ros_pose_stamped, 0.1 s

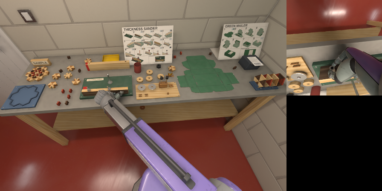R 517 535 43, 94 -21 -27, -17 38 -91, 0, tips 17 32 122, 16 63 122, 7 33 70, -7 28 64, -17 31 56. Base. Camera 25 198 780, 57 20 -80, 33 -94 0
pose: {position: {x: 0.5172, y: 0.5348, z: 0.0429}, orientation: {x: -0.384, y: 0.698, z: -0.402, w: 0.452}}
gripper: {position: 0.0002}
thumb: {thumb_x: 0.0167, thumb_y: 0.0324, thumb_z: 0.1221}
index: {index_x: 0.0159, index_y: 0.0628, index_z: 0.1222}
middle: {middle_x: 0.0068, middle_y: 0.0326, middle_z: 0.0698}
ring: {ring_x: -0.0074, ring_y: 0.0284, ring_z: 0.0640}
little: {little_x: -0.0170, little_y: 0.0309, little_z: 0.0560}
base: {forward: 0.0000, left: 0.0000, turn_left: 0.000}

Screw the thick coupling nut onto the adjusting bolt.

pose: {position: {x: 0.5187, y: 0.5341, z: 0.0434}, orientation: {x: -0.338, y: 0.784, z: -0.255, w: 0.454}}
gripper: {position: 0.0026}
thumb: {thumb_x: 0.0167, thumb_y: 0.0296, thumb_z: 0.1221}
index: {index_x: 0.0154, index_y: 0.0659, index_z: 0.1227}
middle: {middle_x: 0.0068, middle_y: 0.0326, middle_z: 0.0707}
ring: {ring_x: -0.0074, ring_y: 0.0284, ring_z: 0.0645}
little: {little_x: -0.0169, little_y: 0.0309, little_z: 0.0566}
base: {forward: 0.0000, left: 0.0001, turn_left: 0.000}
